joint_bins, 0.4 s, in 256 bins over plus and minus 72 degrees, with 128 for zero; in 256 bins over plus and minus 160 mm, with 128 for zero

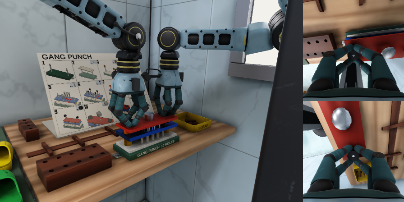R joints 2 29 -33 105 26 -89 44, 357 -190 100, -1 1 -100, 99 -15 -1, 3, tips 19 -10 132, 19 10 131, -19 8 130, -19 -8 130. L joints 63 5 -112 82 -116 65 -3, 343 -38 99, 0 0 -100, -5 -100 0, 0, tips 19 7 130, 19 -8 130, -19 -7 129, -19 9 130. Torso joints 907. Base. Camera -121 232 295, 77 -58 -25, -59 -80 3

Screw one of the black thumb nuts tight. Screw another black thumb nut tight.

118 108 147 128 109 122 192 7 127 129 127 128 128 128 128 129 129 128 128 128 135 124 119 128 136 121 47 0 128 124 127 128 133 125 128 134 126 128 122 125 128 128 128 128
